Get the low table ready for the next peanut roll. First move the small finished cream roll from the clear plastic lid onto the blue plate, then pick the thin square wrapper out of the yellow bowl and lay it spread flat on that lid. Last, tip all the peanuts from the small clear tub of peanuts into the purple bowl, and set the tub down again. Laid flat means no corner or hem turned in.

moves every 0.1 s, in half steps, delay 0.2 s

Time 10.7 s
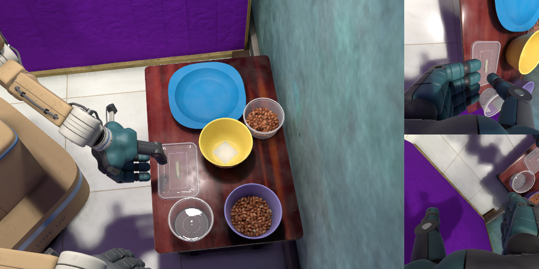C564 R452750282500600500563500577156t500404681i543593684m514593684r486593684l457593684e375711300 L454810383544590504590456508017t500552680i543509668m514509668r486509668l457509668e362757432

L562538506
L560536505500498498500
R496496499 L540534504
L520532502
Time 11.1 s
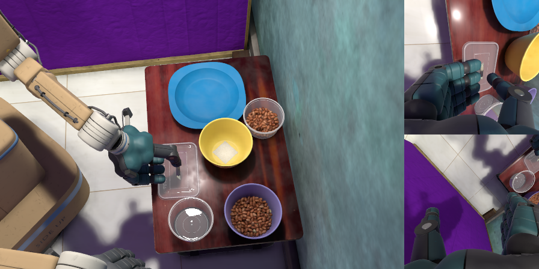C564 R452750282500600500563500577156t500404681i543593684m514593684r486593684l457593684e375711300 L466819384544590505589456509017t500552680i543509668m514509668r486509668l457509668e376757435

L506524503
L500514500
L498506500
L498500500
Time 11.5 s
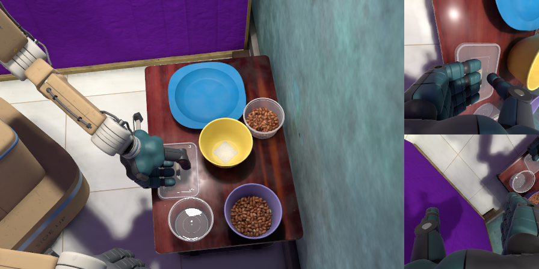C564 R452750282500600500563500577156t500404681i543593684m514593684r486593684l457593684e375711300 L469825384544590505589456509017t500552680i543509668m514509668r486509668l457509668e379757435

Li500499501m500499501r500499501l500499501
Li500498501m500498501r500498501l500498501
hold
L498500500i500497502m500497502r500497502l500497502
L498504500
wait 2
Lt500491500i500499502m500499502r500499502l500499502
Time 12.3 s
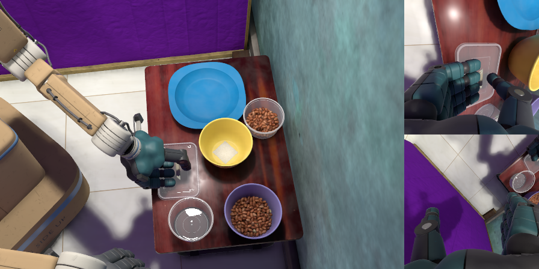C564 R451750282500600500563500577156t500404681i543593684m514593684r486593684l457593684e375711300 L469825384544590505589456509018t500552680i543508668m514508668r486508668l457508668e379757435

Lt500492500i500499501m500499501r500499501l500499501
Lt500492500
Lt500492500
Lt500493500i500499500m500499500r500499500l500499500
Lt500493500
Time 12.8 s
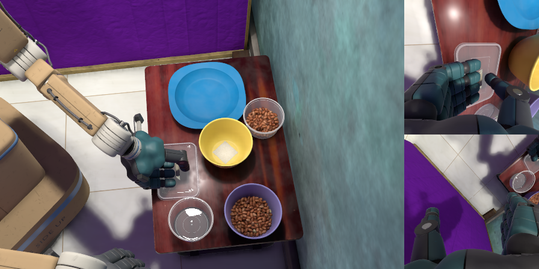C564 R452750282500600501563500577156t500404681i543593684m514593684r486593684l457593684e375711300 L470826384544590505589456509011t500545681i543509668m514509668r486509668l457509668e379757435

Lt500493500r500499500l500499500
Lt500493500
Lt500493500i500498501m500498501r500498501
Lt500493500
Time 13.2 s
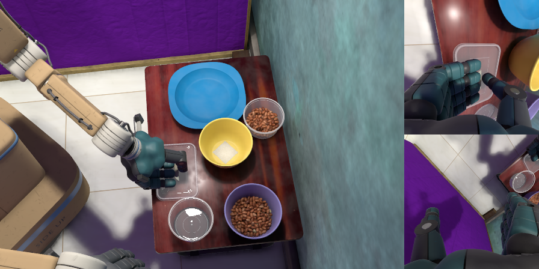C564 R452750282500600500563500577156t500404681i543593684m514593684r486593684l457593684e375711300 L470826384544590505589456509004t500538681i543509668m514509668r486509668l457509668e379757435

Lt500493500r500499501l500499501
Lt500493500i500500501m500500501r500500501l500500501
Lt500492499l500501500
Lt500490498i500502500m500502500r500502500l500502500
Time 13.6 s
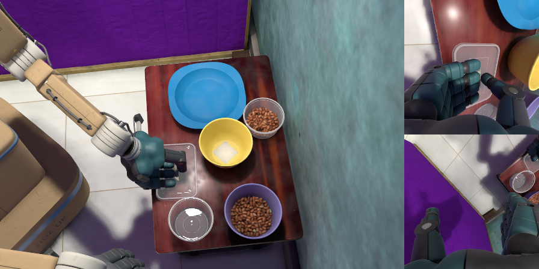C564 R451750282500600500563500577156t500404681i543593684m514593684r486593684l457593684e375711300 L470825384545589505589455509003t500536682i543508669m514508669r486508669l457508669e379757435

Lt500489497r500503499l500503499
Li500503498m500503498r500503498l500503498
Lt500489497
Li500501498m500501498r500501498l500501498
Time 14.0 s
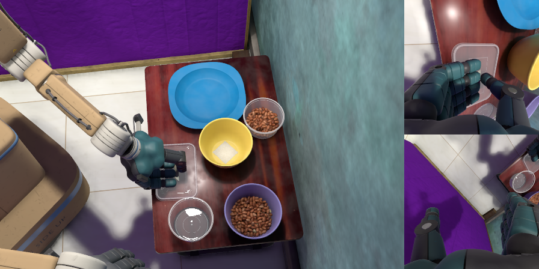C564 R452750282500600500563500577156t500404681i543593684m514593684r486593684l457593684e375711300 L470825384546589505588454509000t500535681i543509669m514509669r486509669l457509669e378757435

Lt500491498i500500499m500500499r500500499l500500499
Li500499499m500499499r500499499l500499499
Li500498500m500498500r500498500l500498500
hold
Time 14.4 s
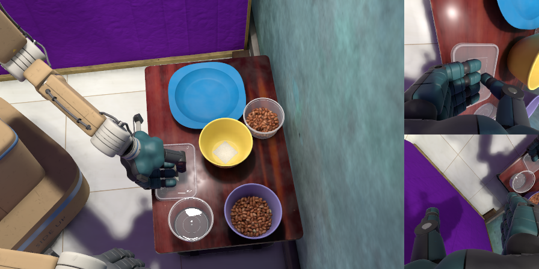C564 R452750282500600500563500577156t500404681i543593684m514593684r486593684l457593684e375711300 L470825384546589505588454509000t500534681i543509668m514509668r486509668l457509668e378757435

Li500499501m500499501r500499501l500499501
Li500501501m500501501r500501501l500501501
Li500503500m500503500r500503500l500503500
Li500503500m500503500r500503500l500503500
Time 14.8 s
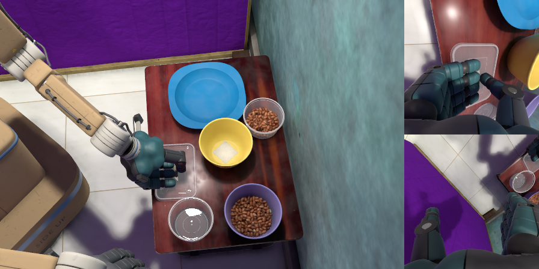C564 R452750282500600500563500577156t500404681i543593684m514593684r486593684l457593684e375711300 L470825384546589505588454509000t500534681i543507668m514507668r486507668l457507668e378757435

hold
Li500502499m500502499r500502499l500502499
Lt500493498m500502498
L493498503i500501498m500501498r500501498l500501498
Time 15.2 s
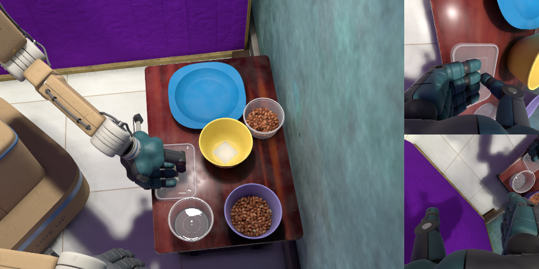C564 R451750282500600500563500577156t500404681i543593684m514593684r486593684l457593684e375711300 L470825384546589505588454509000t500534681i543509669m514509669r486509669l457509669e378757435

L493490503t500493499i500499499m500499499r500499499l500499499
L491470502i500498499m500498499r500498499l500498499
L490444500i500498500l500498500
L491442515500500502500
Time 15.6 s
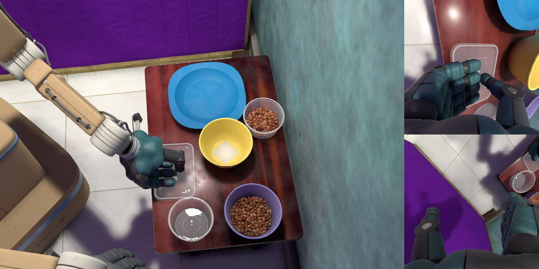C564 R452750282500600500563500577156t500404681i543593684m514593684r486593684l457593684e375711300 L469823384544589505589455509000t500532680i543508668m514508668r486508668l457508668e378757436

L498456534t500495499i500502500m500502500r500502500l500502500
L509472559499500504500t500495499
L522484579499502504500t500494498i500503500m500503500r500503500l500503500
L528494591501502506500
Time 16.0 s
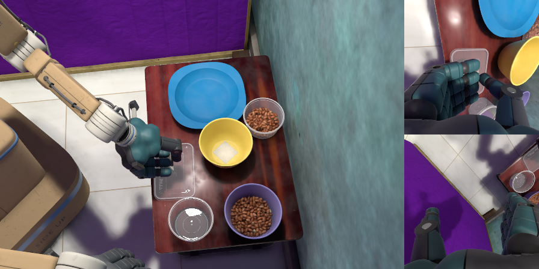C564 R452750282500600501563500577156t500404681i543593684m514593684r486593684l457593684e375711300 L469813391543590504590457510000t500531681i543507669m514507669r486507669l457507669e381754445

L532494591
L534494588499500504500
L537496584
L540496581
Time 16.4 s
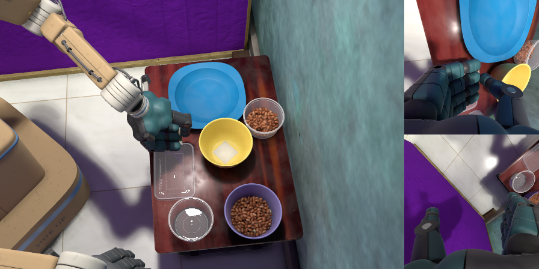C564 R452750282500600500563500577156t500404681i543593684m514593684r486593684l457593684e375711300 L475813411540592504591460509000t500532681i543508669m514508669r486508669l457508669e392742467

L542494577
L544496578
L547496574
L549496574
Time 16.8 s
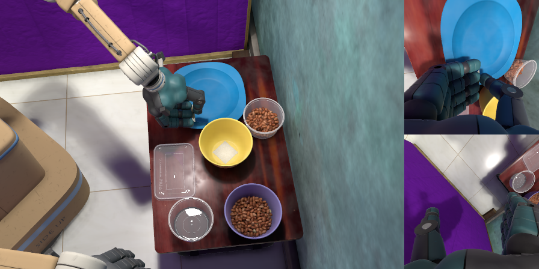C564 R452750282500600500563500577156t500404681i543593684m514593684r486593684l457593684e375711300 L485813429539592503592461509000t500532681i543508669m514508669r486508669l457508669e401728480

L547496572
L533496553
L514494525
hold
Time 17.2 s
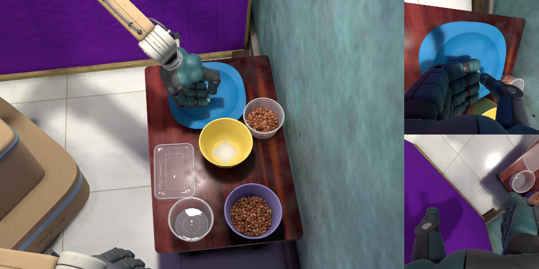C564 R452750282500600500563500577156t500404681i543593684m514593684r486593684l457593684e375711300 L495813443539592503592461509000t500532681i543508669m514508669r486508669l457508669e407719485

hold
hold
hold
hold
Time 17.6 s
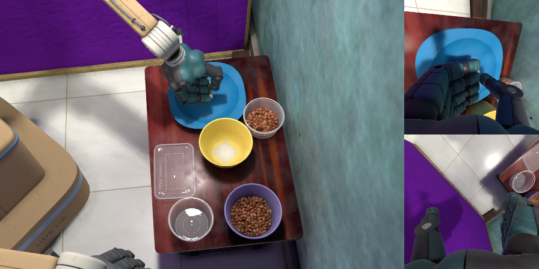C564 R452750282500600500563500577156t500404681i543593684m514593684r486593684l457593684e375711300 L495813444539592504592461509000t500532681i543508669m514508669r486508669l457508669e407718485

L496494499
hold
L498494500
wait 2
L498516500
L496536497
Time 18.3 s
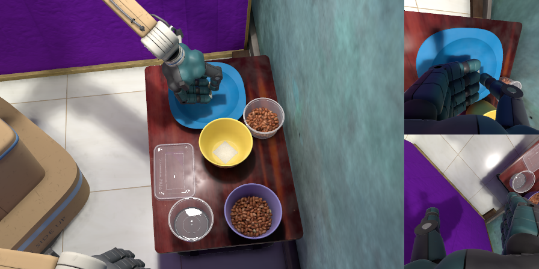C564 R452750282500600500563500577156t500404681i543593684m514593684r486593684l457593684e375711300 L495813444539592504592461509000t500532681i543508669m514508669r486508669l457508669e407718485

L497538495
L497526495
L496518497
L498514500
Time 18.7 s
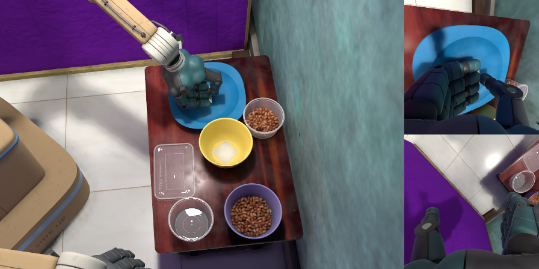C564 R452750282500600500563500577156t500404681i543593684m514593684r486593684l457593684e375711300 L494820443539592504592461509000t500532681i543508669m514508669r486508669l457508669e405725481

hold
L498498500
hold
hold
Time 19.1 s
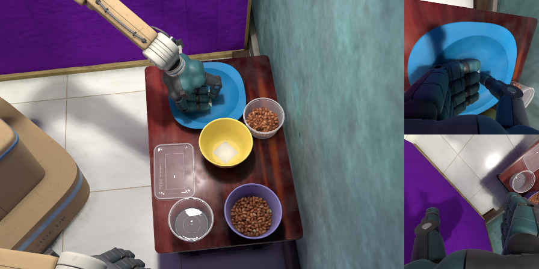C564 R452750282500600500563500577156t500404681i543593684m514593684r486593684l457593684e375711300 L494823443539592504592461509000t500532681i543508669m514508669r486508669l457508669e404727479

Lt500507500i500501498m500501498r500501498l500501498
hold
Lt500507500
Lt500507500
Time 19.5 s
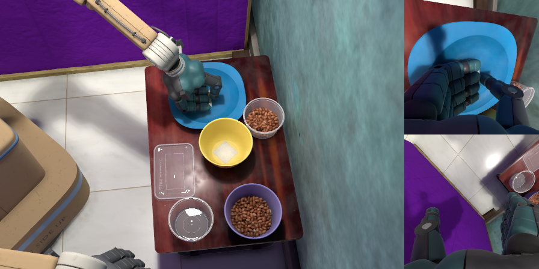C564 R452750282500600500563500577156t500404681i543593684m514593684r486593684l457593684e375711300 L494823443539592504592461509001t500535681i543509668m514509668r486509668l457509668e404727479

Lt500507500i500500501m500500501r500500501l500500501
Lt500507500
hold
hold
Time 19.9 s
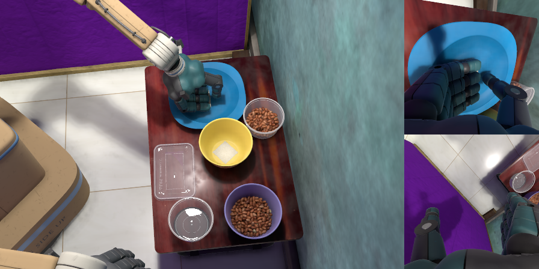C564 R452750282500600500563500577156t500404681i543593684m514593684r486593684l457593684e375711300 L494823443539592504592461509008t500542681i543509668m514509668r486509668l457509668e404727479

hold
hold
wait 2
L500494502
hold
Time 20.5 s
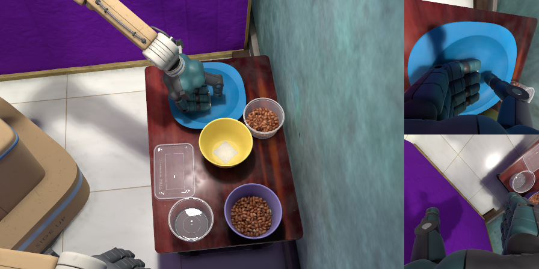C564 R452750282500600500563500577156t500404681i543593684m514593684r486593684l457593684e375711300 L494823443539592504592461509010t500545681i543509668m514509668r486509668l457509668e404727479

hold
hold
L494458499500502508500t500493500i500465514m500465514r500465514l500465514
L489420494499502518500t500498500i500456515m500456515r500456515l500456515
L494406478498500522500t500505499i500453511m500453511r500453511l500453511
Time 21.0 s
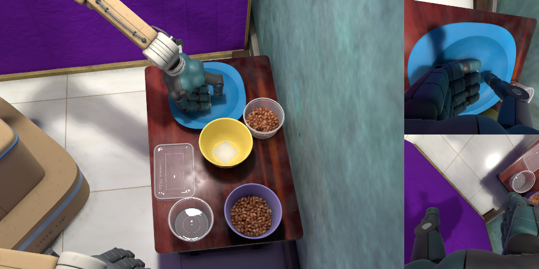C564 R452750282500600500563500577156t500404681i543593684m514593684r486593684l457593684e375711300 L494822443538592504592462509011t500545681i543508669m514508669r486508669l457508669e405724481

L501410464498500522500t500510500i500472504m500472504r500472504l500472504
L506414446498500522500i500481501m500481501r500481501l500481501
L511420433498500522500t500506500
L511438421498500522500
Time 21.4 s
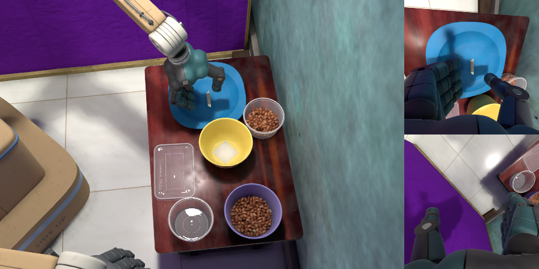C564 R452750282500600500563500577156t500404681i543593684m514593684r486593684l457593684e375711300 L493804437524597502597476509064t500548680i543458683m514458683r486458683l457458683e418711484

L508460412500500522500
L504482401499500524500
L504494395498500524500
L502500393498500522500
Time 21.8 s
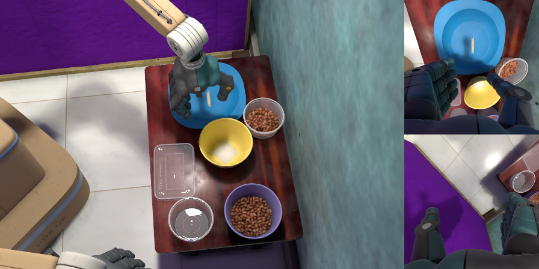C564 R452750282500600500563500577156t500404681i543593684m514593684r486593684l457593684e375711300 L496793419507600501599493509075t500552680i543451684m514451684r486451684l457451684e429719468

L501500400498500520500
L497498438500500512500
L497496481
hold
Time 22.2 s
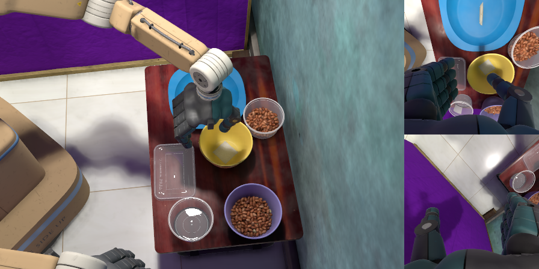C564 R452750282500600500563500577156t500404681i543593684m514593684r486593684l457593684e375711300 L496794397490599499599510509075t500552680i543451684m514451684r486451684l457451684e436728445

R498496502
L500502502498502498500
L501530504498510500500
L502558509500518500500
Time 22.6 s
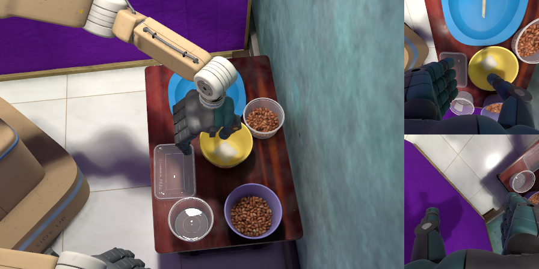C564 R452750282500600500563500577156t500404681i543593684m514593684r486593684l457593684e375711300 L496794397490599500599510509075t500552680i543451684m514451684r486451684l457451684e436728445

L503570507500514498500
L501566504500506498500
L500560502
L500550500
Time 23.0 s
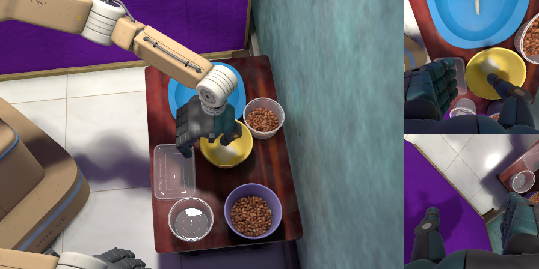C564 R452750282500600500563500577156t500404681i543593684m514593684r486593684l457593684e375711300 L497808398489599500599511499075t500552680i543451684m514451684r486451684l457451684e434732440

L498534502
L496518501
hold
L500498500
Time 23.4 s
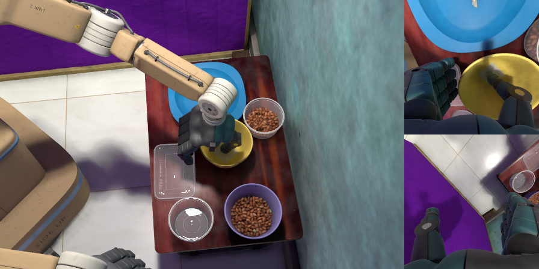C564 R452750282500600500563500577156t500404681i543593684m514593684r486593684l457593684e375711300 L497818398489599500599511499075t500552680i543451684m514451684r486451684l457451684e432735436

hold
hold
L496498501t500497500i500503500m500503500r500503500l500503500
L496500501t500492500i500508500m500508500r500508500l500508500
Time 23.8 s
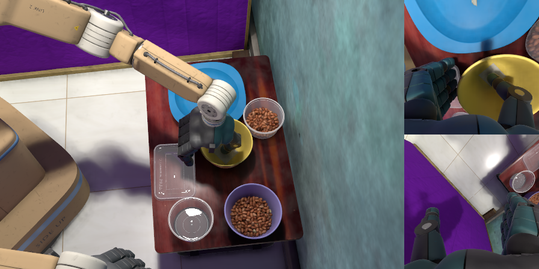C564 R452750282500600501563500577156t500404681i543593684m514593684r486593684l457593684e375711300 L497819398490600500599510499075t500552680i543451684m514451684r486451684l457451684e432735436

L496500501t500488500i500512500m500512500r500512500l500512500
L494500501t500488500i500512500m500512500r500512500l500512500
Lt500488500i500512500m500512500r500512500l500512500
L494498501t500488500i500512500m500512500r500512500l500512500
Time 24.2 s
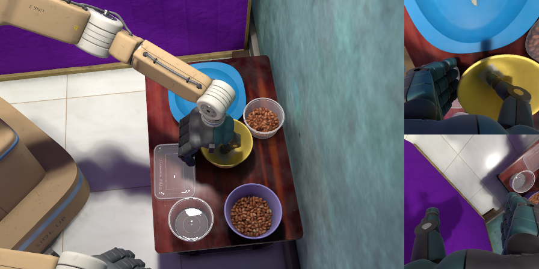C564 R452750282500600500563500577156t500404681i543593684m514593684r486593684l457593684e375711300 L497819398491600500600509499060t500545680i543460684m514460684r486460684l457460684e432735436

L494498501t500488500i500510500m500510500r500510500l500510500
L494498501t500490500i500505500m500505500r500505500l500505500
L494498501t500495500i500503500m500503500r500503500l500503500
L494498501t500499500i500501500m500501500r500501500l500501500
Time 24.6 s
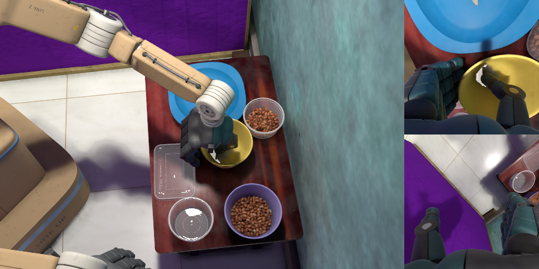C564 R452750282500600500563500577156t500404681i543593684m514593684r486593684l457593684e375711300 L497819398491600500600509499035t500533680i543473684m514473684r486473684l457473684e432735437

Lt500497499i500503499m500503499r500503499l500503499
Lt500498500i500501500m500501500r500501500l500501500
Lt500498500i500501500m500501500r500501500l500501500
Lt500494499i500502500m500502500r500502500l500502500
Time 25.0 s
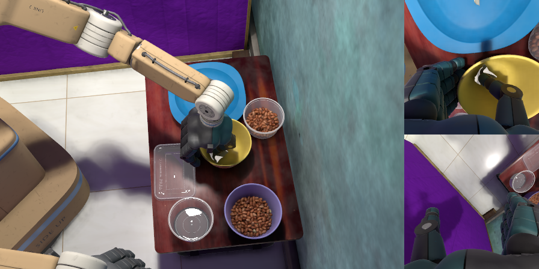C564 R452750282500600500563500577156t500404681i543593684m514593684r486593684l457593684e375711300 L496820398490600500600510499028t500529680i543475683m514475683r486475683l457475683e431735437

L496496501t500492498i500504499m500504499r500504499l500504499
L490494500t500500501i500499500m500499500r500499500l500499500
L484492501
L484484501
L486476501
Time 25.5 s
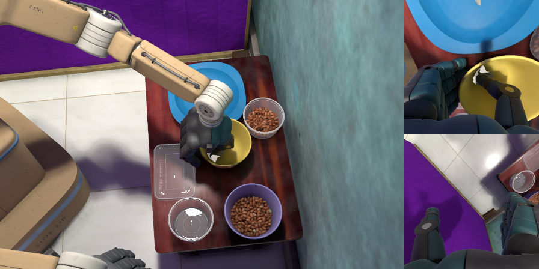C564 R452750282500600500563500577156t500404681i543593684m514593684r486593684l457593684e375711300 L495819398490599500599510499023t500525679i543477683m514477683r486477683l457477683e430736438

L488468500t500501500
L487464502
L486462501
L486462501
